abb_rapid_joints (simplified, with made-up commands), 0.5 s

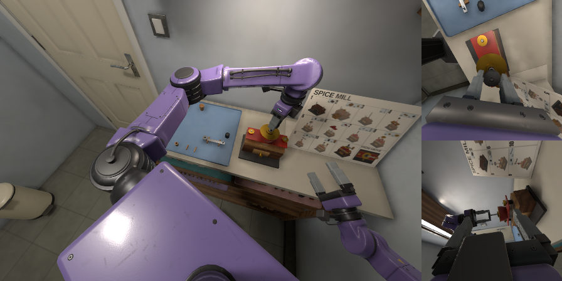R joints 102 72 39 124 96 -41 -93, 490 -147 179, 67 74 0, 0 0 -100, 94. L joints 90 24 98 82 -49 -121 2, 548 75 217, 0 0 -100, 99 -12 0, 37. Torso joints 811. Base. Head 40 58. Camera 103 44 662, 41 34 -85, 64 -77 0
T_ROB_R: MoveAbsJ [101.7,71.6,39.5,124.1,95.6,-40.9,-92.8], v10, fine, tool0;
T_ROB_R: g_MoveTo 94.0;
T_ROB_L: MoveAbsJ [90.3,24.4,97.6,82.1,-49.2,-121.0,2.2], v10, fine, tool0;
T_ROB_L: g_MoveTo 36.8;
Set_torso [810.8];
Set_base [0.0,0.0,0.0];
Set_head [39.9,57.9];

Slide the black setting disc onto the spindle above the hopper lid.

T_ROB_R: MoveAbsJ [101.7,71.7,39.5,124.1,95.5,-40.9,-92.8], v10, fine, tool0;
T_ROB_L: MoveAbsJ [86.9,24.9,96.2,82.9,-54.6,-116.2,-0.4], v80, fine, tool0;
T_ROB_L: g_MoveTo 26.8;
